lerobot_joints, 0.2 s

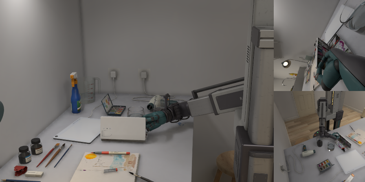R joints -58 67 108 91 -83 1, 143 585 97, -97 8 21, 0 94 -35, 0, tips 17 39 105, 20 52 102, 7 32 69, -8 29 64, -17 31 57. Torso joints 560. Camera -1147 377 624, 94 18 -29, 18 -98 -2
{"j1.pos": -58.1, "j2.pos": 67.0, "j3.pos": 107.7, "j4.pos": 90.7, "j5.pos": -82.8, "j6.pos": 1.0, "grip.pos": 0, "thumb_x.pos": 16.6, "thumb_y.pos": 39.5, "thumb_z.pos": 104.7, "index_x.pos": 20.2, "index_y.pos": 52.1, "index_z.pos": 101.9, "middle_x.pos": 6.7, "middle_y.pos": 32.2, "middle_z.pos": 69.5, "ring_x.pos": -7.5, "ring_y.pos": 28.7, "ring_z.pos": 63.8, "little_x.pos": -17.3, "little_y.pos": 30.5, "little_z.pos": 56.7, "t1.pos": 559.9}

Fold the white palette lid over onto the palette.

{"j1.pos": -58.1, "j2.pos": 67.0, "j3.pos": 107.2, "j4.pos": 90.6, "j5.pos": -82.8, "j6.pos": 1.0, "grip.pos": 0, "thumb_x.pos": 16.9, "thumb_y.pos": 38.7, "thumb_z.pos": 104.7, "index_x.pos": 20.5, "index_y.pos": 53.1, "index_z.pos": 101.9, "middle_x.pos": 6.7, "middle_y.pos": 31.8, "middle_z.pos": 70.2, "ring_x.pos": -7.5, "ring_y.pos": 28.7, "ring_z.pos": 64.8, "little_x.pos": -16.5, "little_y.pos": 30.5, "little_z.pos": 58.0, "t1.pos": 559.9}
